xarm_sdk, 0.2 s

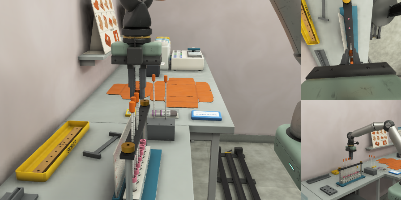R 549 195 238, 0 2 -100, -100 0 0, 11. Camera 451 895 442, 9 -95 -30, -100 -9 0
arm.set_servo_cartesian([548.9, 195.0, 237.8, 179.9, 0.9, -89.8])
arm.set_gripper_position(83)

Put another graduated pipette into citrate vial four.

arm.set_servo_cartesian([548.9, 195.1, 237.9, 179.9, 0.9, -89.8])
arm.set_gripper_position(199)
